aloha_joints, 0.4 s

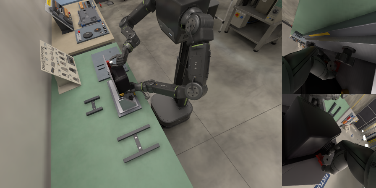R joints 49 30 -77 125 -13 -56 -37, 502 39 1177, 100 0 1, 0 95 -30, 21, tips 12 16 104, 13 62 106, 6 38 58, -8 35 50, -18 34 46. L joints 18 43 -66 101 -63 -23 -12, 502 110 960, 100 0 7, -4 87 50, 21, tips 13 -16 105, 13 -62 105, 6 -37 61, -8 -34 52, -18 -34 47. Torso joints 892. Base. Camera 522 691 1701, -13 -56 -82, -92 38 -11
[0.318, 0.748, -1.151, 1.761, -1.100, -0.407, -0.210, 0.26, 0.013, -0.016, 0.105, 0.013, -0.062, 0.105, 0.006, -0.037, 0.061, -0.008, -0.034, 0.052, -0.018, -0.034, 0.047, 0.854, 0.518, -1.336, 2.179, -0.224, -0.971, -0.646, 0.26, 0.012, 0.016, 0.104, 0.013, 0.062, 0.106, 0.006, 0.038, 0.058, -0.008, 0.035, 0.050, -0.018, 0.034, 0.046, 0.892, 0.000, 0.000, 0.000]

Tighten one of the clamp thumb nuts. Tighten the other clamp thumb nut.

[0.315, 0.747, -1.146, 1.758, -1.111, -0.402, -0.201, 0.18, 0.013, -0.021, 0.105, 0.013, -0.058, 0.105, 0.006, -0.037, 0.062, -0.008, -0.033, 0.056, -0.017, -0.032, 0.050, 0.858, 0.515, -1.335, 2.181, -0.211, -0.983, -0.651, 0.17, 0.012, 0.021, 0.104, 0.013, 0.057, 0.106, 0.005, 0.037, 0.061, -0.008, 0.033, 0.055, -0.018, 0.033, 0.050, 0.892, 0.000, 0.000, 0.000]
